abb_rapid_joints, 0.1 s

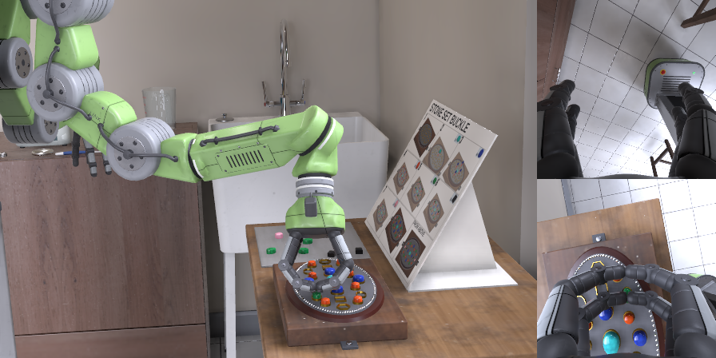R joints 48 -10 52 60 117 117 -56, 302 -590 56, -23 -35 -91, -82 57 -1, 0, tips 18 -7 131, 18 6 131, -18 7 129, -18 -7 129. L joints 49 -36 62 88 62 -150 103, 276 429 86, 0 0 -100, 0 -100 0, 126, tips 18 74 147, 18 -74 147, -18 -74 147, -18 74 147. Torso joints 774. Base. Camera -367 -1688 541, 46 86 -23, 87 -48 -4
T_ROB_R: MoveAbsJ [47.6,-10.1,52.1,60.1,116.8,116.9,-55.9], vmax, fine, tool0;
T_ROB_R: g_MoveTo 0.0;
T_ROB_R: Set_thumb [18.4,-7.4,130.6];
T_ROB_R: Set_index [18.4,5.8,130.7];
T_ROB_R: Set_middle [-18.4,7.5,129.0];
T_ROB_R: Set_ring [-18.4,-6.6,129.1];
T_ROB_L: MoveAbsJ [49.3,-36.0,62.0,87.5,61.8,-150.1,102.6], vmax, fine, tool0;
T_ROB_L: g_MoveTo 126.1;
T_ROB_L: Set_thumb [18.4,74.0,146.6];
T_ROB_L: Set_index [18.4,-74.1,146.5];
T_ROB_L: Set_middle [-18.4,-74.1,146.5];
T_ROB_L: Set_ring [-18.4,74.1,146.5];
Set_torso [774.4];
Set_base [0.0,0.0,0.0];

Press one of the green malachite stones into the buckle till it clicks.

T_ROB_R: MoveAbsJ [48.0,-9.0,49.7,59.1,117.9,114.6,-54.0], vmax, fine, tool0;
T_ROB_R: Set_thumb [18.4,-4.7,128.7];
T_ROB_R: Set_index [18.4,1.8,128.1];
T_ROB_R: Set_middle [-18.4,1.7,128.2];
T_ROB_R: Set_ring [-18.4,-1.0,128.3];
T_ROB_L: MoveAbsJ [48.9,-36.4,62.5,87.6,61.9,-150.4,103.1], vmax, fine, tool0;
Set_torso [773.5];
